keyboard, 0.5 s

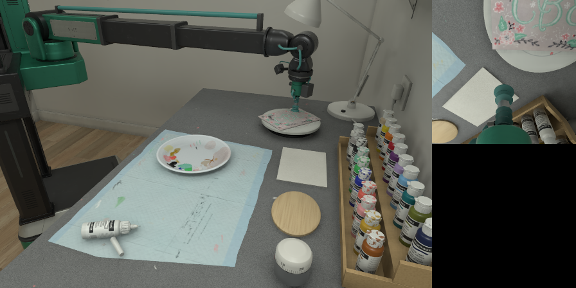R 240 369 877, 0 100 0, 73 0 69, 40. Camera 479, 0 48 88, 100 0 0

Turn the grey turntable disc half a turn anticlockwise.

> a7 r6 s6
